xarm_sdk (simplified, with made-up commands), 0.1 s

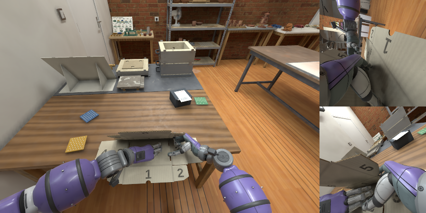R 475 -74 802, 3 95 -30, 100 -3 0, 57, tips 15 0 124, 16 100 125, 6 44 74, -10 41 66. L 484 31 754, 71 -7 -70, 6 100 -4, 96, tips 14 13 122, 21 -106 124, 4 -106 125, -13 -107 122. Base. Head -4 42. Camera 171 -6 1312, 75 -6 -66, -8 -100 0
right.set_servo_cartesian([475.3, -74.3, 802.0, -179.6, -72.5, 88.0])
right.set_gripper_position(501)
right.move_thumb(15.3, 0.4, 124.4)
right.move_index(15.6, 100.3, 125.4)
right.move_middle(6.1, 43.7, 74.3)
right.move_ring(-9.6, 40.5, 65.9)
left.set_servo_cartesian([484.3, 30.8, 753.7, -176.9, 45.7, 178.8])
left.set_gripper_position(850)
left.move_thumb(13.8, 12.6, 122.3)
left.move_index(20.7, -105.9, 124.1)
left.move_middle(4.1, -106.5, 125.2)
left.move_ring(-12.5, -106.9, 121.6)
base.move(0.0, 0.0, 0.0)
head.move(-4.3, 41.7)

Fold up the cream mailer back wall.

right.set_servo_cartesian([495.7, -76.9, 812.2, -153.2, -70.4, 63.0])
right.set_gripper_position(422)
right.move_thumb(15.3, 8.4, 124.2)
right.move_index(15.2, 99.2, 125.6)
right.move_middle(6.3, 43.4, 74.7)
right.move_ring(-9.6, 40.5, 65.8)
left.set_servo_cartesian([484.2, 33.7, 743.4, -178.7, 38.8, 178.1])
left.set_gripper_position(787)
left.move_thumb(23.7, 8.2, 123.7)
left.move_index(25.8, -99.5, 126.4)
left.move_middle(4.1, -106.5, 125.1)
